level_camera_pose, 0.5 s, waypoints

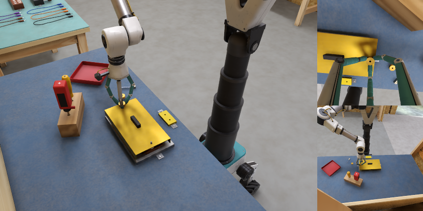R -153 739 842, 0 100 0, -13 0 99, 22, tips 0 -17 199, 15 8 199, -15 9 199. Base. Camera 808, 0 67 75, 100 0 0
R462685460500600500487500599022t500500500i500500500m500500500 B500500500

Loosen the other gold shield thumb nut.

R462685460500600500556500583028t500497500i502501500m497502500
